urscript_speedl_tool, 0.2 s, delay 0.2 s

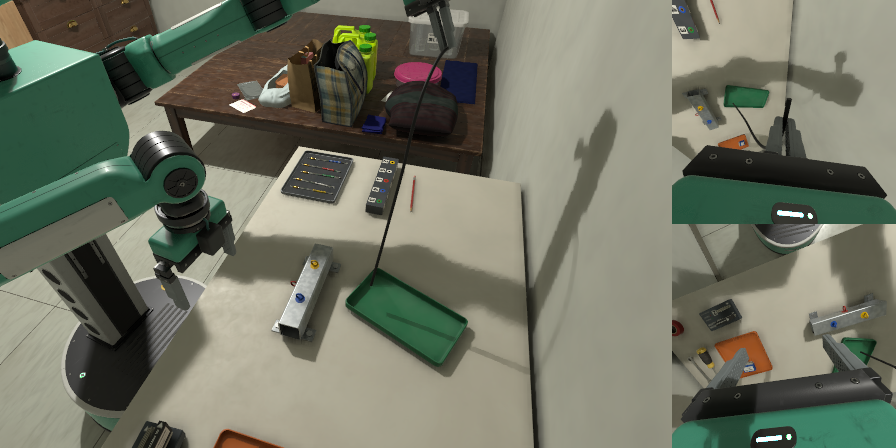R -208 502 405, 0 100 0, 42 0 91, 110. L 218 293 815, 32 82 -48, 78 -51 -35, 6. Camera 1592, 0 70 72, 100 0 0

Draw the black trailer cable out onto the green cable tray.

speedl(in_tool([0.000, 0.000, 0.000, 0.00, 0.00, 0.00]), a=5) # right
rq_move(0) # right
speedl(in_tool([-0.001, -0.002, -0.001, 0.00, 0.00, 0.00]), a=5) # left
rq_move(255) # left
